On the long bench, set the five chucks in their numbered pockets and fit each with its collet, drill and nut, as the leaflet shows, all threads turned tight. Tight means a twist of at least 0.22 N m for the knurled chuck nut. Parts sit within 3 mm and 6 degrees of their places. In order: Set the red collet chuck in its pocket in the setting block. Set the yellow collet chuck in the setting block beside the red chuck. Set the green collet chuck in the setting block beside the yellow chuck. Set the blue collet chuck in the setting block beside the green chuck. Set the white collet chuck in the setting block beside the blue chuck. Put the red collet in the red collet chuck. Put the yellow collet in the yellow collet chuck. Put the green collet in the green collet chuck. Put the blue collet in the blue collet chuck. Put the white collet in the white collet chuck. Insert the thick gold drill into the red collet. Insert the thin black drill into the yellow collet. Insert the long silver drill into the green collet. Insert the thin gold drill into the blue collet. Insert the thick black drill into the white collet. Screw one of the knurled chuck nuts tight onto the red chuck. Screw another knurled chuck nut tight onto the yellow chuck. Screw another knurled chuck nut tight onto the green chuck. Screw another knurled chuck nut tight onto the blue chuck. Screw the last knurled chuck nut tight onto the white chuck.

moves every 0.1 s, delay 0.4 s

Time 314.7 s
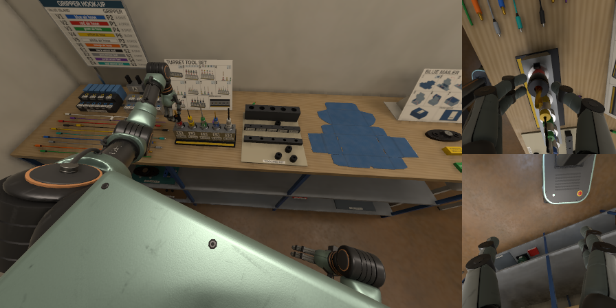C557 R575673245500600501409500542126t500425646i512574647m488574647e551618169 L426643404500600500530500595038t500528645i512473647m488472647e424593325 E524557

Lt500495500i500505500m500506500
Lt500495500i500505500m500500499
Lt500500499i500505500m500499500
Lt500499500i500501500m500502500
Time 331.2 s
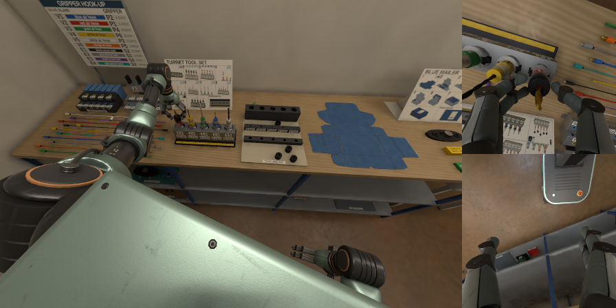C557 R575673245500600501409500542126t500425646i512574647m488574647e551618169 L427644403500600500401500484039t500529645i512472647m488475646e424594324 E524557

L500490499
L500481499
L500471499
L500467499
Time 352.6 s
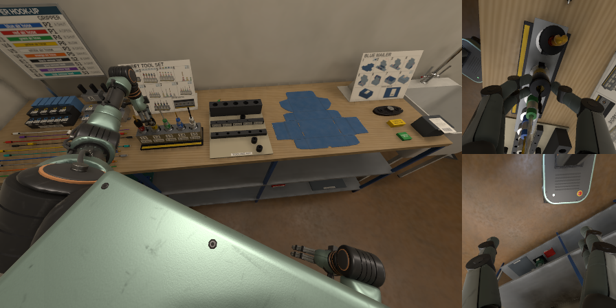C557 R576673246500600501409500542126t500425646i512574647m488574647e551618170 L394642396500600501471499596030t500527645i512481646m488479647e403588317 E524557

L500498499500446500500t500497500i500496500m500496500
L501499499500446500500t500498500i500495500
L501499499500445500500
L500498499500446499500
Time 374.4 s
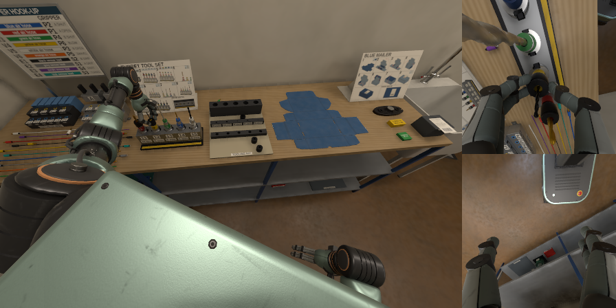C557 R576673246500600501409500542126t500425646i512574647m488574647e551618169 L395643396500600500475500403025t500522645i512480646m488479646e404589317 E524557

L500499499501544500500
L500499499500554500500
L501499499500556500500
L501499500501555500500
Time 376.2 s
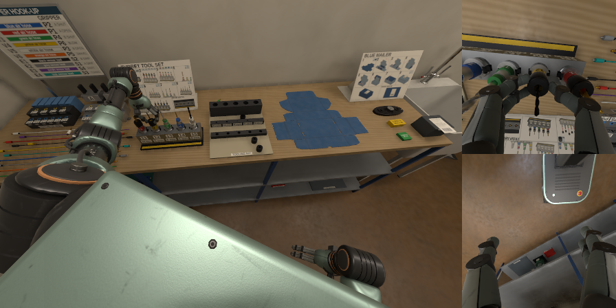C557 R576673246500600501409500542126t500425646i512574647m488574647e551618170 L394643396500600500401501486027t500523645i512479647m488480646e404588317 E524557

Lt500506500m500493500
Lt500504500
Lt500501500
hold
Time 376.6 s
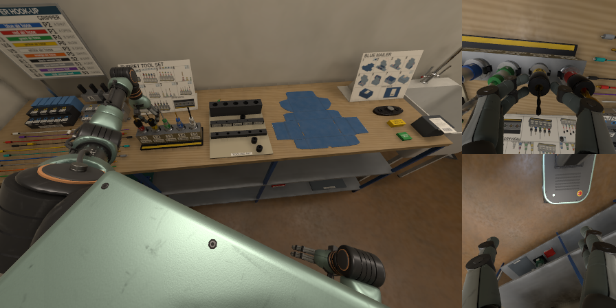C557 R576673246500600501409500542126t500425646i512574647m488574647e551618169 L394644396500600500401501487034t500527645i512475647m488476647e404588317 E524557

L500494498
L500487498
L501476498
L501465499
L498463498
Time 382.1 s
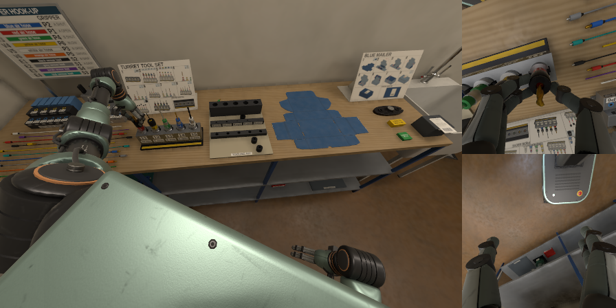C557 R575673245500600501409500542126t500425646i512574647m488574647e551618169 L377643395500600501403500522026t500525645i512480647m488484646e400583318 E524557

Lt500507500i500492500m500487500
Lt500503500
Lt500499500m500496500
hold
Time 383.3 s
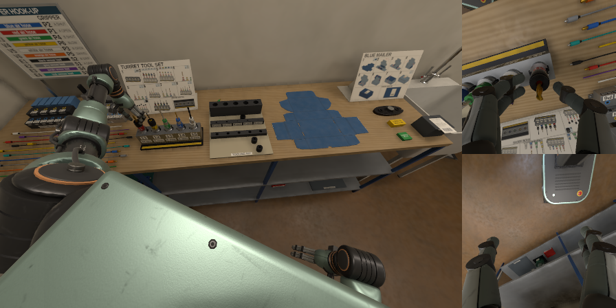C557 R576673245500600501409500542126t500425646i512574647m488574647e551618169 L377639394500600501403500523045t500531645i512470647m488470646e399582317 E524557

L500491499500488500500
L501496498500467500500
L501497498500452500500
L501498498500446499500
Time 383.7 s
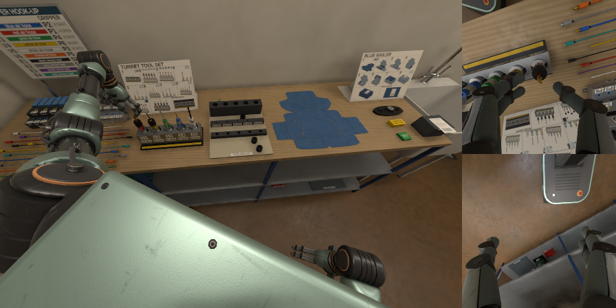C557 R576673245500600501409500542126t500425646i512574647m488574647e551618169 L377628394500600501403500523045t500531645i512470647m488470646e397579317 E524557

L501499498500445499500
L501499499500445500500
L500499499500446500500
L500498499500446499500
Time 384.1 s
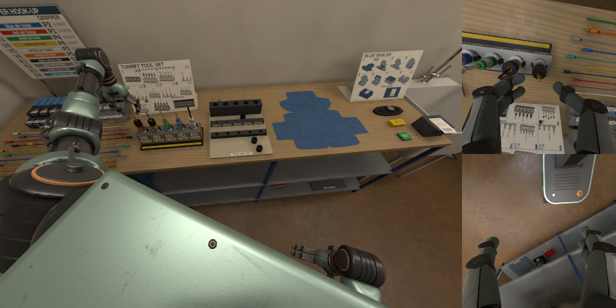C557 R576673245500600501409500542126t500425646i512574647m488574647e551618169 L377627394500600501404500473045t500531645i512470647m488470646e397578317 E524557

L500498498500444499500
L501498498500445500500
L501499498500444500500
L501499498500446500500
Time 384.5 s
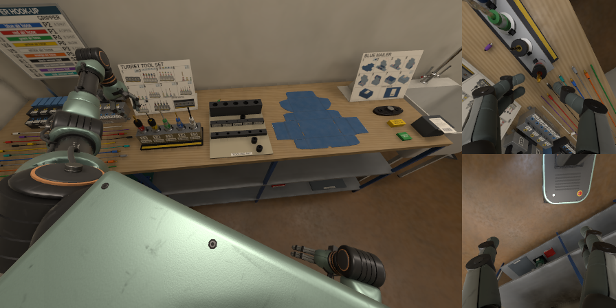C557 R576673245500600501409500542126t500425646i512574647m488574647e551618169 L377627394500600500452500412045t500531645i512470647m488470646e397578318 E524557

L501499498500445500500
L500498499500444500500
L500498499500444500500
L501498498500445500500
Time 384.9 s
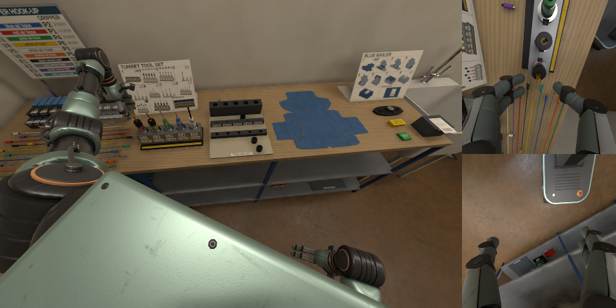C557 R576673245500600501409500542126t500425646i512574647m488574647e551618169 L377627394500600500529500404045t500531645i512470647m488470646e397578318 E524557

L501496498500457500500
L500492498501478500500
L500489498
L501490498
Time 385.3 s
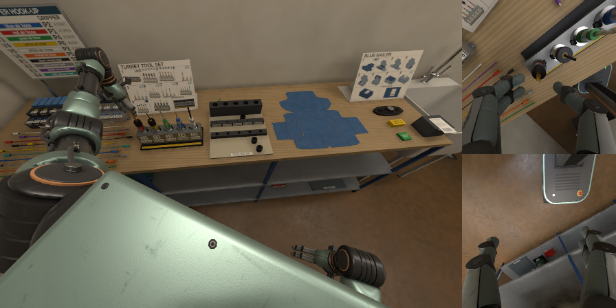C557 R576673245500600501409500542126t500425646i512574647m488574647e551618169 L377627394500600500589500454045t500531645i512470647m488470646e397578318 E524557

L501492499
L501496499
hold
hold
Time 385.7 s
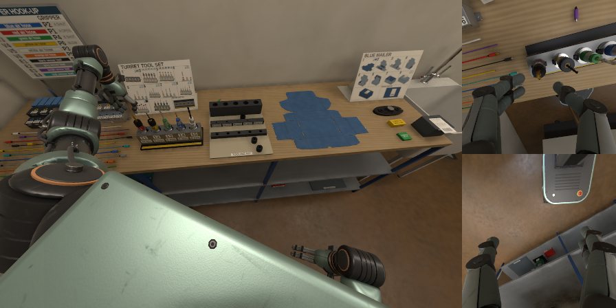C557 R576673245500600501409500542126t500425646i512574647m488574647e551618169 L377624394500600501598500481045t500531645i512470647m488470646e396577317 E524557

hold
B503498497
B511494488
B524487476
B536481464
B545475455
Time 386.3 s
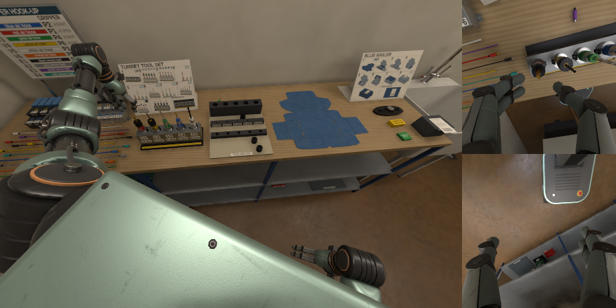C557 R576673245500600501409500542126t500425646i512574647m488574647e551618169 L377623394500600501598500481045t500531645i512470647m488470646e396577317 E524557

B551471448
B556469443
B554470444
B552470445
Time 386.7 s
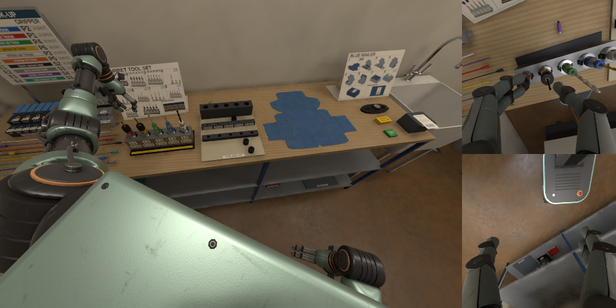C556 R577672246501600501409500542126t500425646i512574647m488574647e554618171 L378623395501600502598500481045t500531645i512470647m488470646e399577319 E524557

B546474452
B539478460
B527485472
B515492484
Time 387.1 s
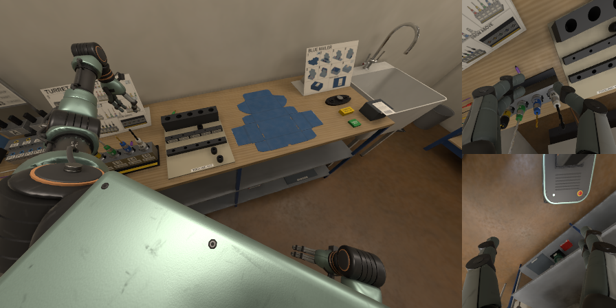C557 R576673245500600500409500542126t500425646i512574647m488574647e551618168 L377623394500600501598500481045t500531645i512470647m488470646e396577317 E524557

hold
hold
hold
hold
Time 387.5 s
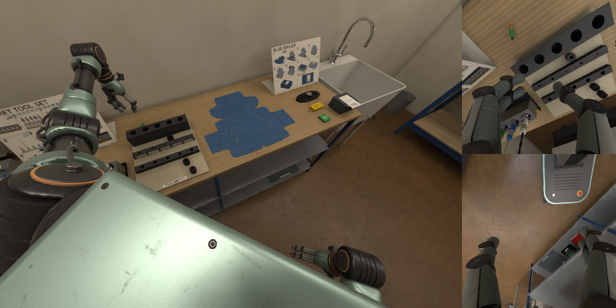C557 R574673244500600500409500542126t500425646i512574647m488574647e549618167 L376623394499600500598501481045t500531645i512470647m488470646e394577315 E524557

hold
hold
hold
hold
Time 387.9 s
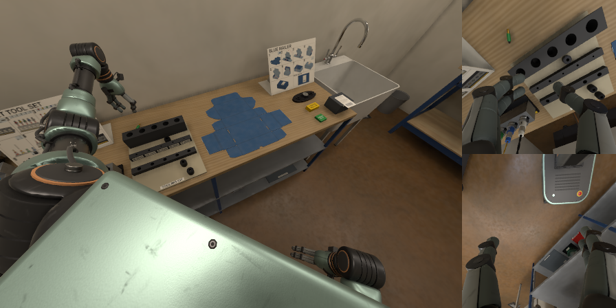C557 R576673245501600501409500542126t500425646i512574647m488574647e552618169 L377623394500600501598500481045t500531645i512470647m488470646e397577318 E524557

hold
hold
L506504498500498500500
L513511498500495500500
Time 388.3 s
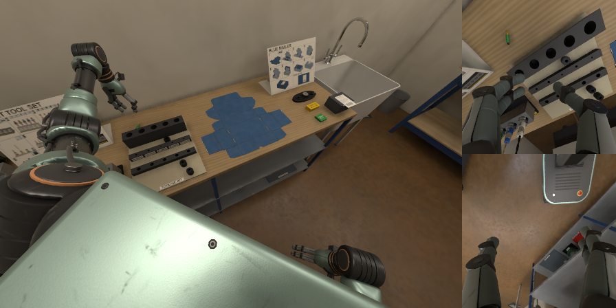C557 R575673245500600501409500542126t500425646i512574647m488574647e551618169 L377623394500600501598500481045t500531645i512470647m488470646e395577317 E524557

L521522497500490500500
L527530496500486500500
L532536495500483500500
L534537495500483500500
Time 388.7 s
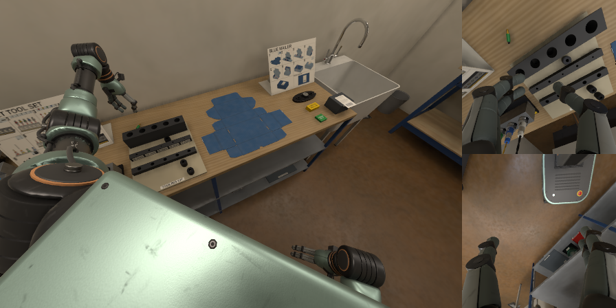C557 R576673246500600501409500542126t500425646i512574647m488574647e551618170 L378624394500600501598500482045t500531645i512470647m488470646e396577317 E524557

L533537495500483500500
L532536496500484499500
L527530496500486499500
L522523496500489500500
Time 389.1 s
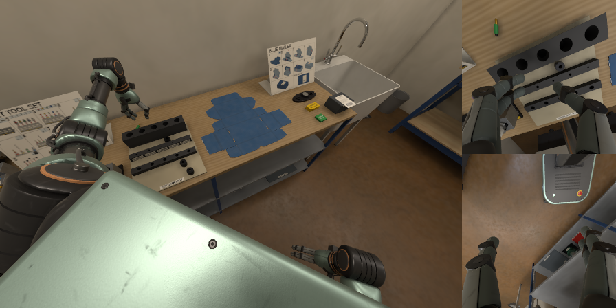C557 R576673245500600501409500542126t500425646i512574647m488574647e551618169 L388636393500600501600500501045t500531645i512470647m488470646e397585314 E524557

L514514497500493500500
L509508498500496500500
L504503499
L502500499500499500500
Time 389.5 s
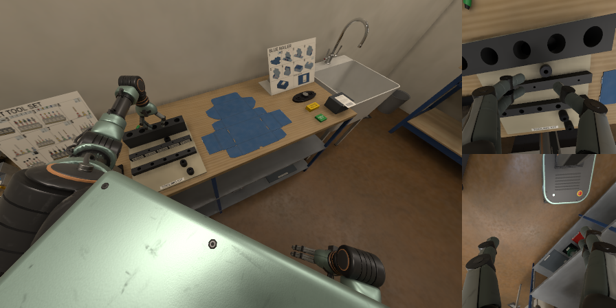C557 R575673245500600501409500542126t500425646i512574647m488574647e551618169 L401651392500600500597500523045t500531645i512470647m488470646e403594312 E524557

hold
hold
hold
hold
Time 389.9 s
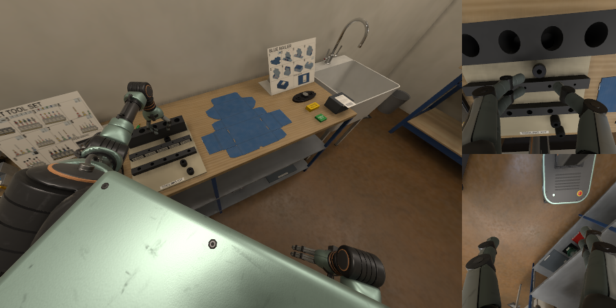C557 R575673245500600501409500542126t500425646i512574647m488574647e551618169 L405656392500600500595500531045t500531645i512470647m488470646e406597312 E524557

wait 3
L500499499
hold
hold
L500498499
hold
L500500498
L500507498
L501515499
L501524499
L500529499501500500500
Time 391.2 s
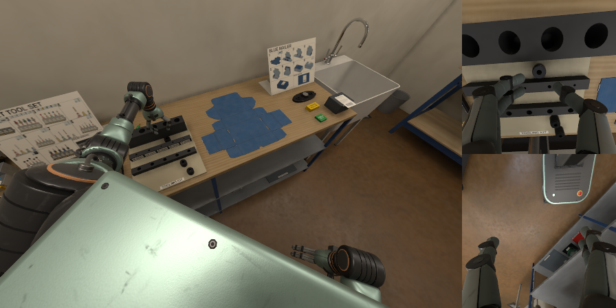C557 R575673245500600501409500542126t500425646i512574647m488574647e551618169 L405656392500600500595500531045t500531645i512470647m488470646e406596312 E524557

L501529498
L500525498
L501517499
L500509499
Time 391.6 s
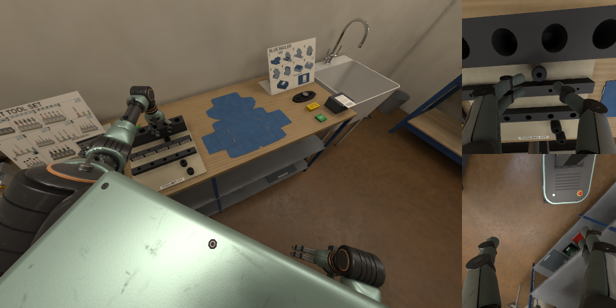C557 R575673246500600501409500542126t500425646i512574647m488574647e551618169 L405662392500600500595500531045t500531645i512470647m488470646e408598313 E524557

L501504499
hold
hold
hold
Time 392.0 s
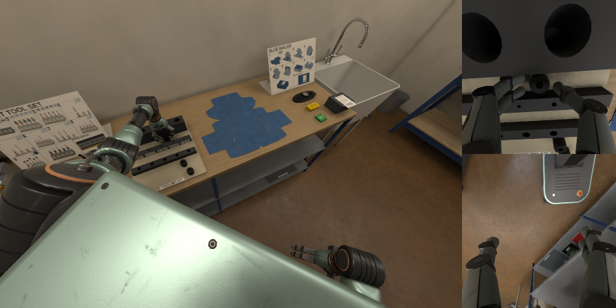C557 R575673245500600501409500542126t500425646i512574647m488574647e551618169 L405673392500600500595500531045t500531645i512470647m488470646e412600314 E524557

hold
Lt500495500i500506499m500504500
hold
Lt500495500i500506499m500504500
Lt500496500i500505500m500504500
Lt500496500i500504500m500504500
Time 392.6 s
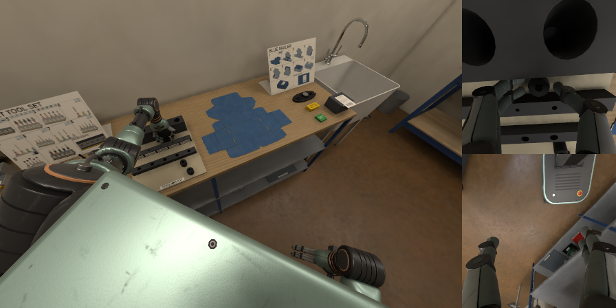C557 R575673245500600501409500542126t500425646i512574647m488574647e551618169 L405675392500600500595500531044t500531645i512470647m488470646e413600314 E524557

Lt500501500i500504500m500504500
Lt500501500i500504500m500504500
Li500499500m500504500
Li500499500m500504500
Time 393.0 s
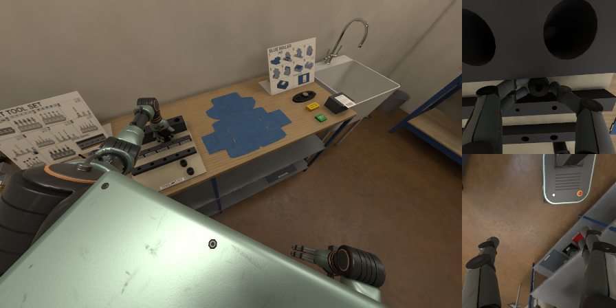C557 R575673245500600501409500542126t500425646i512574647m488574647e551618169 L405675392500600500595500531032t500525645i512477646m488475646e413600314 E524557

Lt500495499i500504499m500502499
Lt500485496i500512497m500509497
Lt500485495i500512496m500510496
L500495499t500484494i500512496m500512496
L500487499t500484494i500513496m500513496
L500475499
